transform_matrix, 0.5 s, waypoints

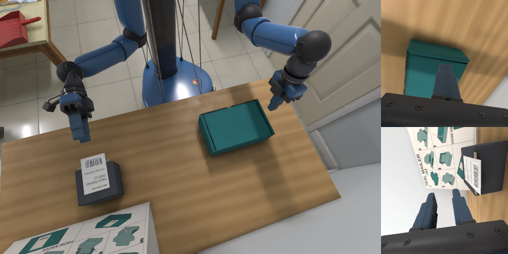R 432 -555 155, 97 -25 -8, -7 2 -100, 30. L 655 26 141, 19 -13 -97, 97 -16 21, 0. Base. Camera 731 -400 699, -27 24 -93, 54 84 6
right matrix: -0.247 -0.074 0.966 0.432 -0.969 0.018 -0.246 -0.555 0.001 -0.997 -0.076 0.155; gripper: 0.030
left matrix: 0.183 0.965 0.188 0.655 0.978 -0.159 -0.133 0.026 -0.098 0.208 -0.973 0.141; gripper: 0.000
base: 0.000 0.000 0.000

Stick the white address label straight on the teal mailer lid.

right matrix: -0.257 -0.061 0.964 0.429 -0.966 0.016 -0.257 -0.563 0.001 -0.998 -0.063 0.157
left matrix: 0.271 0.954 0.130 0.664 0.962 -0.269 -0.038 0.006 -0.001 0.136 -0.991 0.147
